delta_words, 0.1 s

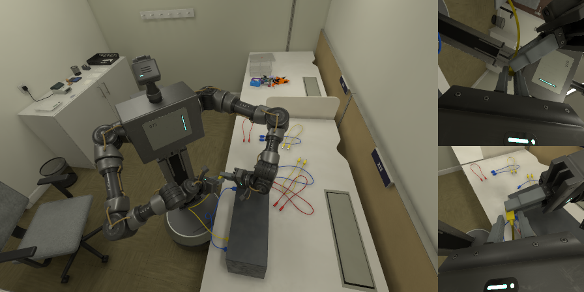R -71 815 584, 57 54 62, 81 -22 -55, 29. L -52 813 603, -87 23 43, -27 -96 -3, 13. Base. Camera 1127, -6 71 70, 100 9 0

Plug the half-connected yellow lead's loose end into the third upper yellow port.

R right 0 tipaway 0 close 29 L right 0 close 13 B500500500
